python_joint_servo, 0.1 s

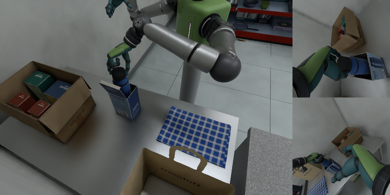R joints 55 42 -11 130 76 -81 97, 454 -115 420, 7 93 -36, 99 -10 -8, 96, tips 15 -12 123, 21 106 124, 4 106 125, -13 107 122, -28 104 102. L joints 110 55 -89 112 -113 77 -150, 572 240 308, 21 31 -93, -92 39 -8, 35, tips 15 -13 124, 16 -82 125, 6 -45 63, -10 -43 56, -22 -42 51. Camera 613 806 783, -17 -62 -77, -93 35 -8
right.servo_j([0.960, 0.738, -0.183, 2.261, 1.327, -1.408, 1.691])
right.gripper.move(0.096)
right.move_thumb(0.015, -0.012, 0.123)
right.move_index(0.021, 0.106, 0.124)
right.move_middle(0.004, 0.106, 0.125)
right.move_ring(-0.013, 0.107, 0.122)
right.move_little(-0.028, 0.104, 0.102)
left.servo_j([1.914, 0.954, -1.555, 1.949, -1.969, 1.348, -2.619])
left.gripper.move(0.035)
left.move_thumb(0.015, -0.013, 0.124)
left.move_index(0.016, -0.082, 0.125)
left.move_middle(0.006, -0.045, 0.063)
left.move_ring(-0.010, -0.043, 0.056)
left.move_little(-0.022, -0.042, 0.051)

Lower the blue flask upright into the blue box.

left.servo_j([1.868, 0.979, -1.615, 1.994, -2.046, 1.283, -2.564])
left.gripper.move(0.020)
left.move_thumb(0.017, -0.046, 0.116)
left.move_index(0.019, -0.049, 0.117)
